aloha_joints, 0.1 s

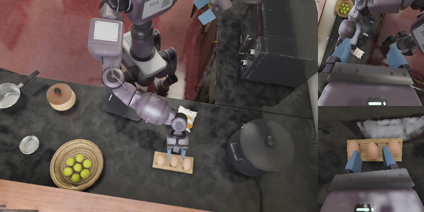R joints 75 50 -67 66 -141 68 80, 839 -350 86, 54 -40 -74, -59 -81 1, 55. L joints 108 40 -41 89 -53 82 -42, 518 -70 556, -27 -70 -66, -83 52 -21, 94. Torso joints 210. Camera 953 -621 1157, -31 30 -90, 58 81 7
[1.883, 0.703, -0.717, 1.550, -0.927, 1.427, -0.740, 1.00, 1.314, 0.867, -1.164, 1.153, -2.464, 1.181, 1.390, 0.58, 0.210]

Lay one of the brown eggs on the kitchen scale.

[1.884, 0.703, -0.717, 1.550, -0.927, 1.427, -0.740, 1.00, 1.310, 0.862, -1.166, 1.140, -2.468, 1.170, 1.390, 0.58, 0.209]
